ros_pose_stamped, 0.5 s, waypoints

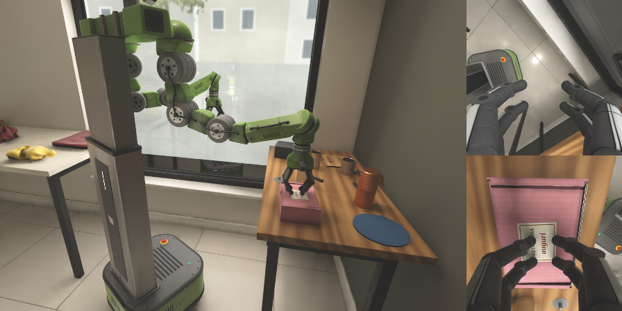R 267 -650 881, 0 -1 -100, -57 82 0, 23, tips 19 -19 146, 18 19 147, -18 19 147, -18 -19 147. L 541 80 979, 0 0 -100, 98 -20 0, 50, tips 18 33 147, 18 -34 147, -18 -33 147, -18 33 147. Base. Camera -486 -991 1308, 70 62 -35, 67 -75 3
right_pose: {position: {x: 0.2672, y: -0.6505, z: 0.8807}, orientation: {x: 0.298, y: -0.955, z: 0.003, w: 0.001}}
right_gripper: {position: 0.0225}
right_thumb: {thumb_x: 0.0187, thumb_y: -0.0193, thumb_z: 0.1462}
right_index: {index_x: 0.0184, index_y: 0.0192, index_z: 0.1470}
right_middle: {middle_x: -0.0184, middle_y: 0.0193, middle_z: 0.1467}
right_ring: {ring_x: -0.0184, ring_y: -0.0190, ring_z: 0.1466}
left_pose: {position: {x: 0.5413, y: 0.0798, z: 0.9792}, orientation: {x: 0.775, y: 0.632, z: 0.000, w: 0.002}}
left_gripper: {position: 0.0503}
left_thumb: {thumb_x: 0.0185, thumb_y: 0.0328, thumb_z: 0.1465}
left_index: {index_x: 0.0184, index_y: -0.0335, index_z: 0.1466}
left_middle: {middle_x: -0.0184, middle_y: -0.0327, middle_z: 0.1468}
left_ring: {ring_x: -0.0184, ring_y: 0.0331, ring_z: 0.1467}
base: {forward: 0.0000, left: 0.0000, turn_left: 0.000}

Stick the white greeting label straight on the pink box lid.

right_pose: {position: {x: 0.2679, y: -0.6508, z: 0.8852}, orientation: {x: 0.298, y: -0.955, z: 0.003, w: 0.001}}
right_gripper: {position: 0.0227}
right_thumb: {thumb_x: 0.0187, thumb_y: -0.0187, thumb_z: 0.1464}
right_index: {index_x: 0.0184, index_y: 0.0191, index_z: 0.1470}
right_middle: {middle_x: -0.0184, middle_y: 0.0192, middle_z: 0.1467}
right_ring: {ring_x: -0.0184, ring_y: -0.0189, ring_z: 0.1466}
left_pose: {position: {x: 0.5413, y: 0.0792, z: 0.9792}, orientation: {x: 0.775, y: 0.632, z: 0.000, w: 0.002}}
left_thumb: {thumb_x: 0.0184, thumb_y: 0.0331, thumb_z: 0.1471}
left_index: {index_x: 0.0184, index_y: -0.0332, index_z: 0.1466}
left_middle: {middle_x: -0.0184, middle_y: -0.0330, middle_z: 0.1468}
left_ring: {ring_x: -0.0184, ring_y: 0.0335, ring_z: 0.1467}
base: {forward: -0.0001, left: 0.0001, turn_left: 0.000}
